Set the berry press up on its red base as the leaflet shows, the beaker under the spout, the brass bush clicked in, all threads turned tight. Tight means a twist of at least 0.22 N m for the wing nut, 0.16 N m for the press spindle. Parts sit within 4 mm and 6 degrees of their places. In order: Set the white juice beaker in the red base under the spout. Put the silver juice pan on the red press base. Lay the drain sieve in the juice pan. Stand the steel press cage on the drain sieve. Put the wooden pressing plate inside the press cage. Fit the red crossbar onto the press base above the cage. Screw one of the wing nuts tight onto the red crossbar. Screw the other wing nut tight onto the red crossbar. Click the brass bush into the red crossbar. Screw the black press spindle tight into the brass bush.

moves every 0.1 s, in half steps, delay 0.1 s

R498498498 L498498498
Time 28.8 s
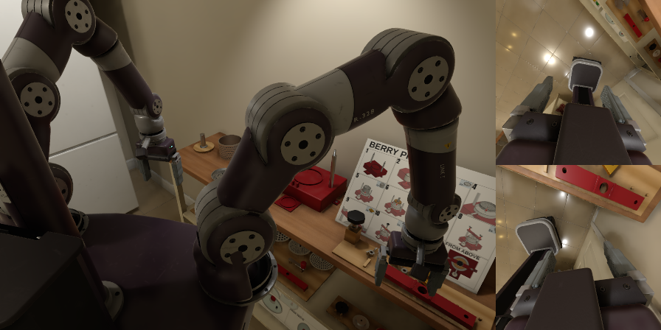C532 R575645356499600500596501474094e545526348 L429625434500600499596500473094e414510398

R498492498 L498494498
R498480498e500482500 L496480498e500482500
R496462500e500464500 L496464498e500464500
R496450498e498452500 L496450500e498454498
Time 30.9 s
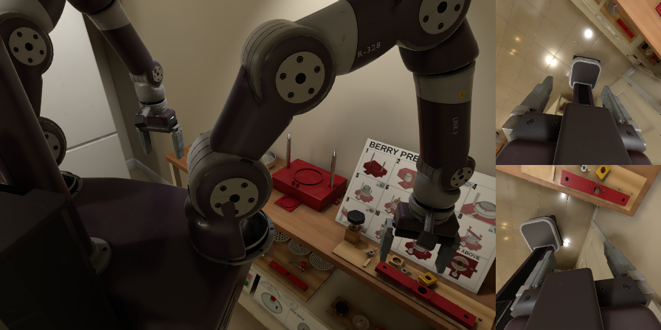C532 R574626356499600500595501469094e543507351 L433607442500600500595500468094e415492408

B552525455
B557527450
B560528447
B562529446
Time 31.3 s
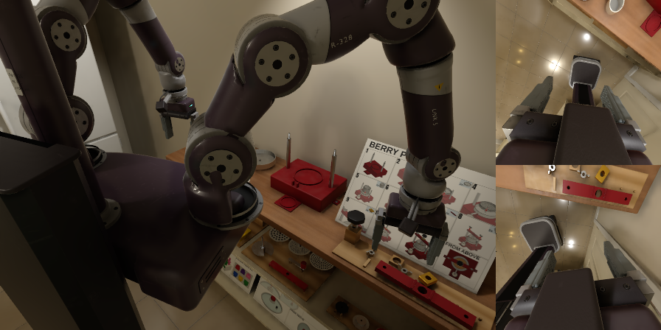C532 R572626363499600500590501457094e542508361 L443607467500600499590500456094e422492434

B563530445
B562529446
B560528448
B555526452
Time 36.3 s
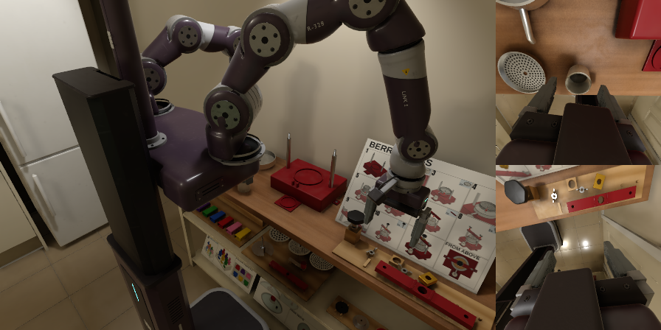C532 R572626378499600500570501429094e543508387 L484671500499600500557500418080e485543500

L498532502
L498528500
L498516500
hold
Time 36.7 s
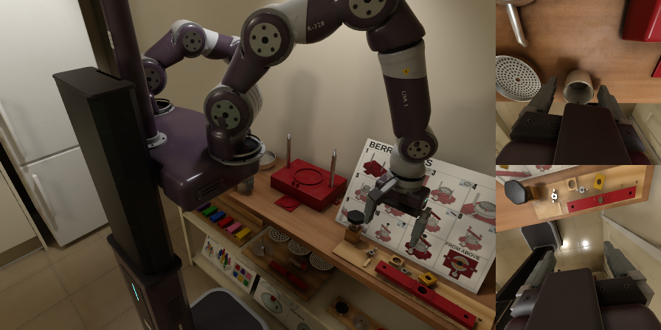C532 R573626378499600500570501429094e543508387 L484678500499600500557500418080e486550500

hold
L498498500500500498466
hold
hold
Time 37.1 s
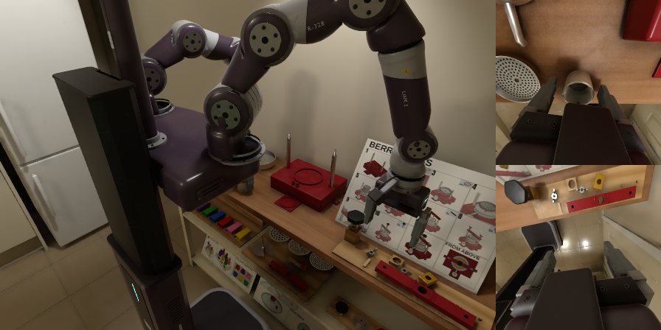C532 R573627378499600500570501429094e543508387 L484678500500600500557500418065e486551501

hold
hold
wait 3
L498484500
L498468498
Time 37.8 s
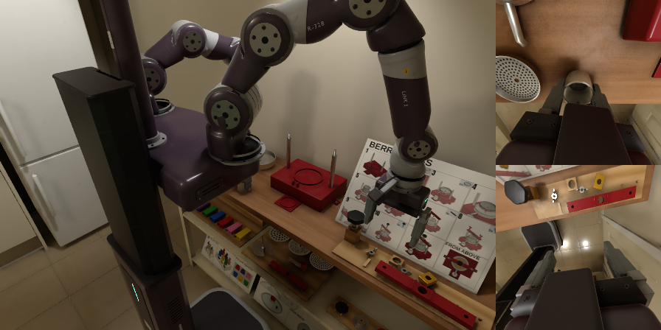C532 R573627378499600500570501429094e543508387 L484678500500600500557500418050e486551501

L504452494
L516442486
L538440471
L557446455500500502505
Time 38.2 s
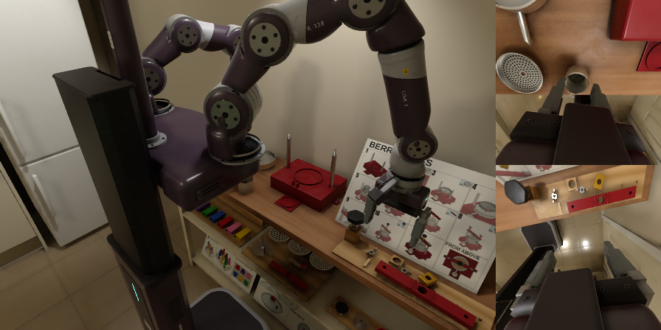C532 R572626378499600500570501429094e543508387 L487667498501600501557500418051e485541498

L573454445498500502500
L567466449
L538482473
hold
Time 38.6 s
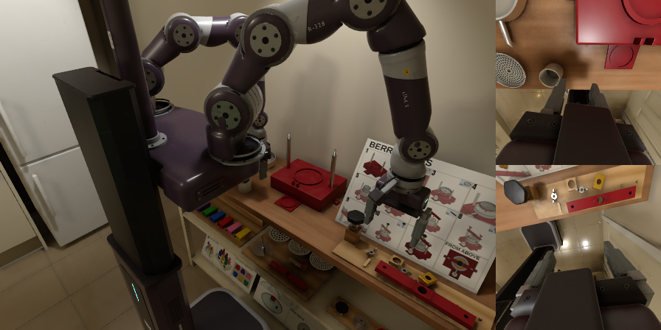C532 R573627378499600500570501429094e543508387 L501659488500600500557500418046e489533486

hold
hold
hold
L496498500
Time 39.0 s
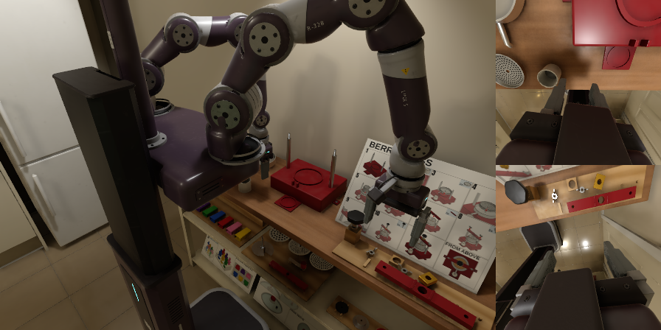C532 R572626379499600500570501429094e543507387 L501659488500600500557500418046e490532485

L484500508500492500500
L468504520500482500534
Re502500500 L449508535500464500500e474506532
L435512545500450498500
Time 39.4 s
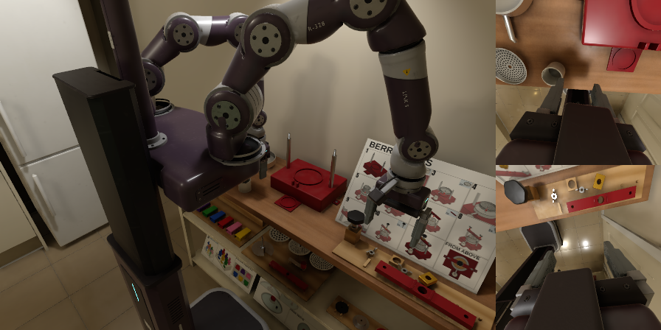C532 R573627378499600500570501429094e543508387 L497659491499600500564500424070e489532487

L437520543500458498500
L449526535500478500500
L470528520500492500500
L488526508
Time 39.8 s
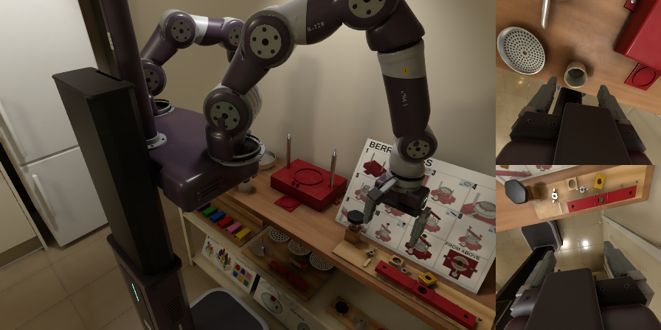C532 R572626378499600500570501429094e543507387 L486664499500600500581500442080e483536497

L496516500
hold
hold
hold
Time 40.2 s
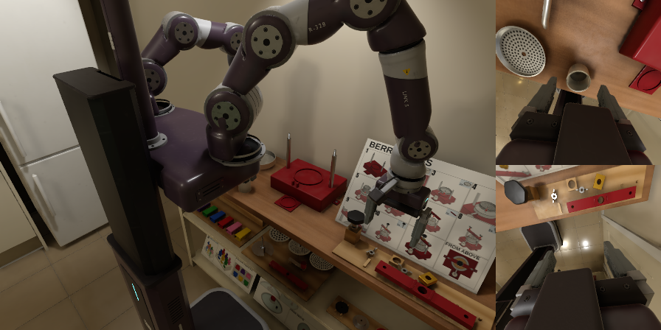C532 R573627378499600500570501429094e543507387 L485667499500600500582500442080e483540498

L498512500
L500528500
L500536500
L498536502
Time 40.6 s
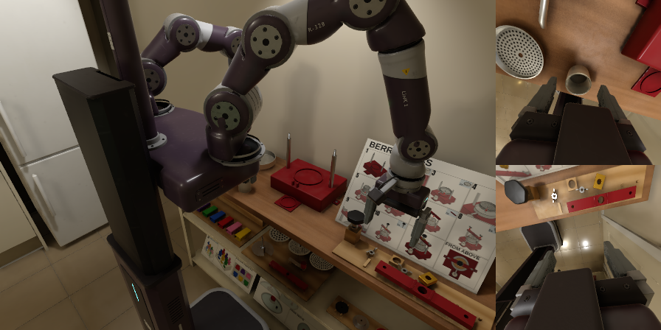C532 R572626378499600500570501429094e543507387 L485671499500600500581500442080e484543499

L496532500
L496526500
L498514500
L498504500
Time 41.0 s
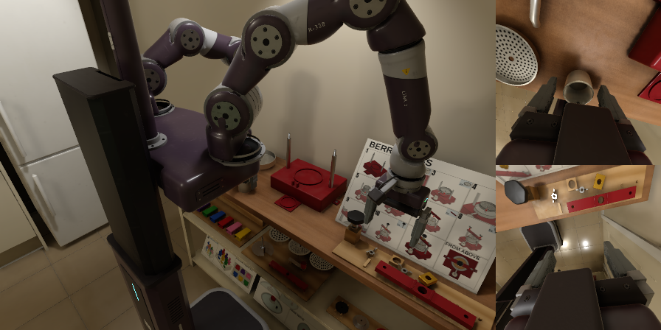C532 R572626378499600500570501429094e543507387 L485678499500600500581500442080e485550499

hold
L498500500500498500463
hold
L498498500
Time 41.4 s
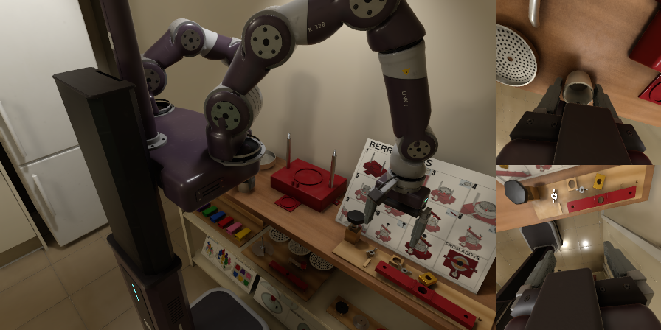C532 R573627378499600500570501429094e543507387 L485678499500600500582500443050e485551499

hold
hold
hold
L498498500500500500504
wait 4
L496484500
L498468498
